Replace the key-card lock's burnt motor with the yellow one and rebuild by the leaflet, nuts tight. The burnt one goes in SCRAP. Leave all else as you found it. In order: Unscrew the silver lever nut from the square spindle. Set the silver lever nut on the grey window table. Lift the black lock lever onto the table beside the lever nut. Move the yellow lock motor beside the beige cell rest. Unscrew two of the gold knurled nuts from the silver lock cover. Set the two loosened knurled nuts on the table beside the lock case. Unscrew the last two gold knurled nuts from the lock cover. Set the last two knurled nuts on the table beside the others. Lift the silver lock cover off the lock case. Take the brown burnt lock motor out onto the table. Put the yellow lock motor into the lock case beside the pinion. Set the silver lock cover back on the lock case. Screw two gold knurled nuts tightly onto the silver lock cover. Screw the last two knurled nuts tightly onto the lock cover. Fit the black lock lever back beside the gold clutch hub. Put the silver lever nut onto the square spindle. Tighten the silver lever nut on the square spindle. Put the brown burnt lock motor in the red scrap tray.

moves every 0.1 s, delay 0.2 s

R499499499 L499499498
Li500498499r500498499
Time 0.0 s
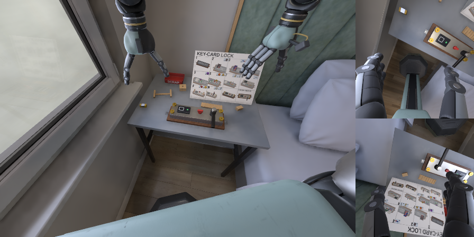C550 R584561364500600500402500480126t500425645i523574647m500574647r477574647e594486287 L470561354500600500598500520126t500576645i523426647m500426647r477426647e436491285

Li500490495r500490495
Li500486493r500486493
Li500481489r500481489
Li500485491r500485491
Li500488492r500488492
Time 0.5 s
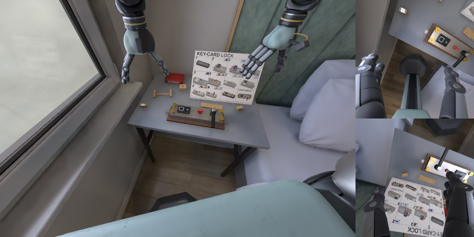C550 R584561364500600500402500480126t500425645i523574647m500574647r477574647e594486287 L470561353499600500598501520126t500576645i523415641m500426647r477415641e436491285

Li500491493r500491493
hold
hold
Ri500503499r500503499
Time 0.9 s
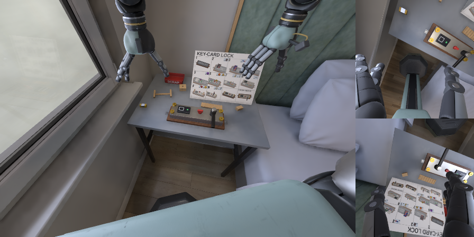C550 R584561364500600500402500480126t500425645i523574647m500574647r477574647e594486287 L470561353499600500598501520126t500576645i523399631m500426647r477399631e436491285

Ri500511495r500511495
Ri500520489r500520489
Ri500519489r500519489
Ri500516489r500516489
Ri500511491r500511491
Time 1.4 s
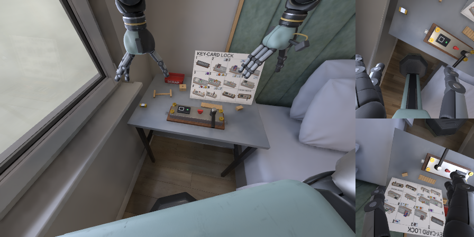C550 R584561364500600500402500480126t500425645i523584642m500574647r477584642e594486287 L470561353499600500598501520126t500576645i523398629m500426647r477398629e436491285

Ri500507494r500507494
hold
hold
B503500496
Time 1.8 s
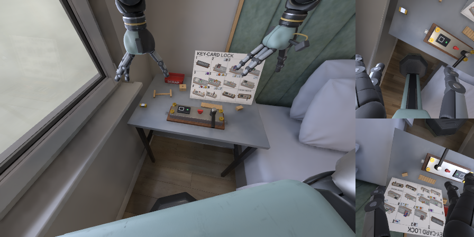C550 R584561364500600500402500480126t500424645i523601630m500574647r477601630e594486287 L470561353499600500598501520126t500576645i523398629m500426647r477398629e436491285

B511499487
B522498474
L500502502 B533497461
B542496452
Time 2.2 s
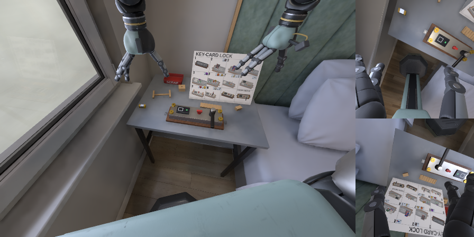C550 R584560364500600501402500480126t500424645i523602629m500574647r477602629e594486289 L470561354500600500598500520126t500576645i523398629m500426647r477398629e437491286

R500500500 B548495445
B551494440
B551494440
B548495443
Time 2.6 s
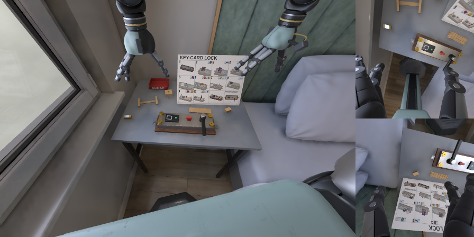C550 R584561364500600500402500480126t500424645i523602629m500574647r477602629e594486288 L470562354500600499598500520126t500576645i523398629m500426647r477398629e437491286

B544495447
B538496455
L499498497 B529497465
B519498477
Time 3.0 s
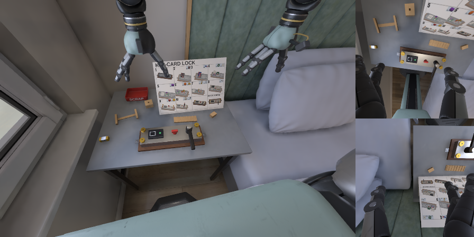C550 R584561363500600500402500480126t500424645i523602629m500574647r477602629e595486287 L471562353499600499598501520126t500576645i523398629m500426647r477398629e437491284

hold
hold
hold
hold
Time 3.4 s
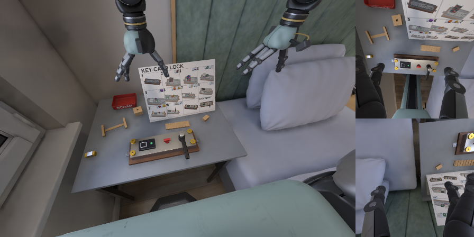C551 R584561363499600500402499480126t500424645i523602629m500574647r477602629e594485286 L470562353499600499598501520126t500576645i523398629m500426647r477398629e436491284

hold
hold
hold
hold
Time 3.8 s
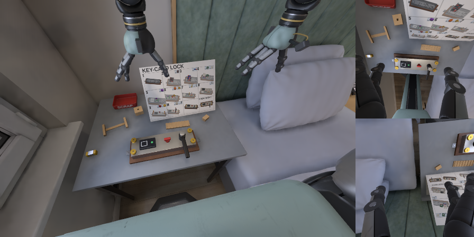C550 R584561364500600500402500480126t500424645i523602629m500574647r477602629e594486288 L470561354500600500598501520126t500576645i523398629m500426647r477398629e437491285

hold
hold
Rt500502500m500499500 Lt500498500m500502500
Rt500505500m500495500 Lt500495500m500505500
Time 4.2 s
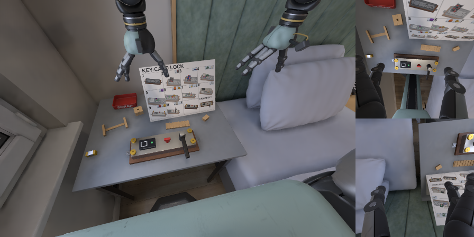C550 R584561363500600500402500480126t500424645i523602629m500574647r477602629e594486287 L470561354499600500598501520126t500576645i523398629m500426647r477398629e436491285

Rt500508500m500492500 Lt500492500m500508500
Rt500510500m500490500 Lt500490500m500510500
Rt500510500m500490500 Lt500490500m500510500
Rt500509500m500490500 Lt500491500m500510500
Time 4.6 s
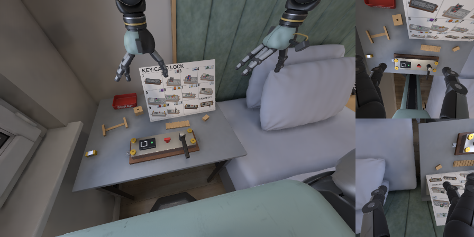C550 R584561364500600500402500480121t500430645i523602629m500568647r477602629e594486287 L470562354499600499598501520121t500570645i523398629m500432647r477398629e436491285

Rt500507499m500490499 Lt500493500m500510500
Rt500506499m500489499 Lt500494500m500511500
Rt500506500m500489500 Lt500494499m500511500
Rt500507500m500489500 Lt500493499m500511500
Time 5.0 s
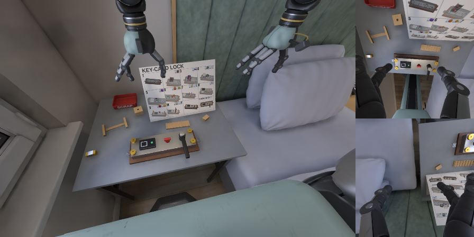C550 R584561363500600500402500480097t500441646i523602629m500555647r477602629e594486287 L470561354499600500598501520097t500560646i523398629m500444647r477398629e436491285

Rt500508500m500489500 Lt500492499m500511500
Rt500509500m500489500 Lt500492500m500511500
Rt500509499m500489500 Lt500491500m500512500
Rt500509499m500488500 Lt500491500m500512500
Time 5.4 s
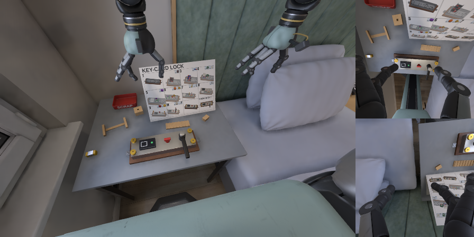C550 R584561363500600500402500480077t500447645i523602629m500542646r477602629e594486287 L470561354499600500598501520076t500552645i523398629m500458647r477398629e436491285

Rt500509500m500489500 Lt500491500m500511500
Rt500509500m500495500 Lt500491500m500505500
Rt500510500m500496500 Lt500490500m500504500
Rt500511500 Lt500489500
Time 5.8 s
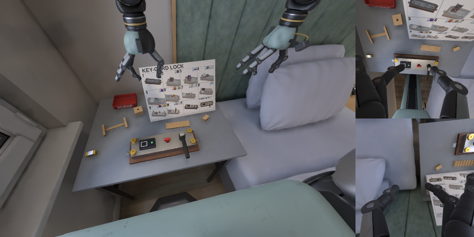C550 R584561363500600500402500480053t500457645i523602629m500528647r477602629e594486287 L470561354499600500598501520053t500543645i523398629m500472647r477398629e436491285

Rt500512500m500498500 Lt500488500
Rt500507499i500499501m500487497r500499501 Lt500496499i500501501m500508498r500501501
Rt500501500i500501500m500499500r500501500 Lt500487496i500504504m500523492r500504504
Rt500501500 Lt500498500i500500499m500499500r500500499
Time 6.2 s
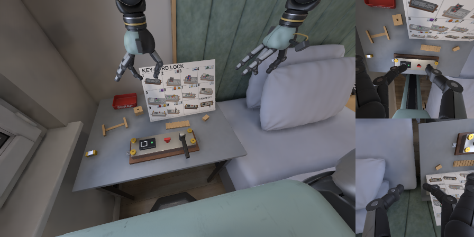C550 R584561363500600500402500480038t500469645i523602629m500525646r477602629e594486287 L470561354499600500598501520038t500531645i523398629m500475647r477398629e436491285

Rt500503500 Lt500498501i500499499r500499499
hold
hold
hold
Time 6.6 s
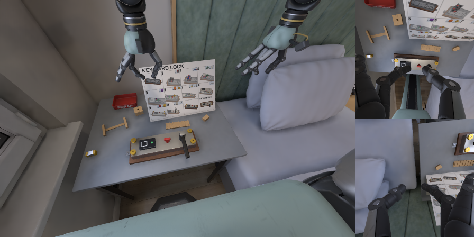C550 R584561363500600500402500480033t500472645i523602630m500523646r477602630e594486287 L470561354499600500598501520026t500525644i523399630m500481645r477399630e436491285

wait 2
R499498497 L499499497
hold
R498498498
hold
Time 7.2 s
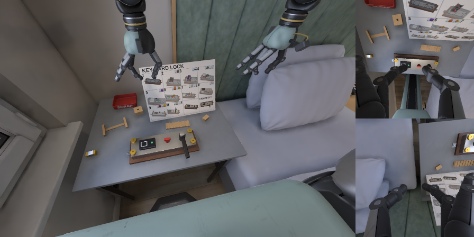C550 R584561363500600500402500480031t500474645i523601630m500523646r477601630e594486287 L470561353499600499598501520031t500525645i523398629m500476646r477398629e436491285

R499499499
hold
L496502498500499500500
L491507497499496501500
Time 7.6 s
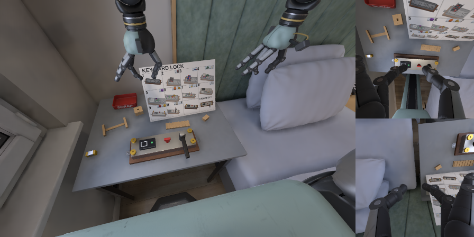C550 R583560363500600500402500480031t500474645i523601630m500523646r477601630e594486287 L470561353499600500598501520031t500525645i523398629m500476646r477398629e436491285

L484515495499492501500
L477524493498488502500
L470531490498485502500
L466538487498481503500e465514505
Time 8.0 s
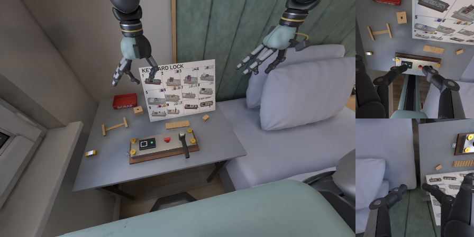C550 R583560363500600500402500480031t500474645i523601630m500523646r477601630e594486287 L465566352498600498596502528031t500525645i523398629m500476646r477398629e432492286

L464543482498479503500e462517503
L465547478499477503500
L466549474500476503500
L468549470500475502500
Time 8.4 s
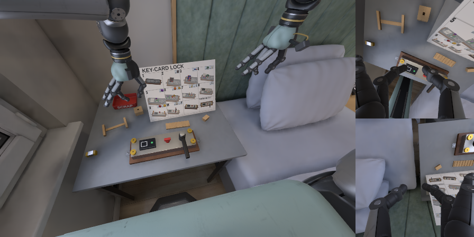C550 R583560363500600500402500480031t500474645i523601631m500523646r477601630e595485287 L451584346495600494584508554031t500525645i523398629m500476646r477398629e417498287

L471547466501475501500
L476544465503476501500e456532490
L481540464503477500500e459532487
L485533466503478499500e465529486
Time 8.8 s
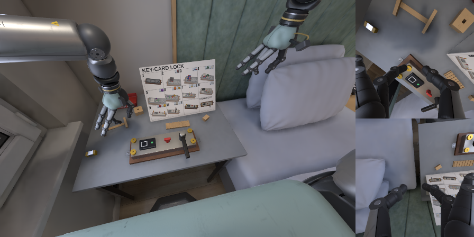C550 R584560363500600500402500480031t500474645i523601631m500523646r477601630e595486287 L438605333495600493558508581031t500525645i523398629m500476646r477398629e396510285

L489528469503480498500e470526485
L493522473503483498500e475522485
L495517477503486499500e483517488
L497511482502490499500e488513491
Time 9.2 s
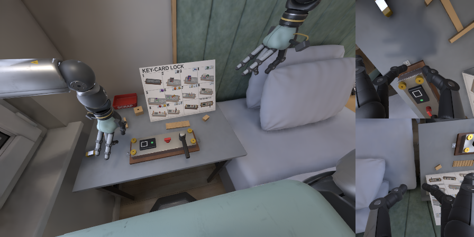C550 R584560363500600500402500480031t500474645i523601631m500523646r477601631e595486287 L432619320498600497530503595031t500525645i523398629m500476646r477398629e380523279

L499506489501494499500
hold
hold
hold
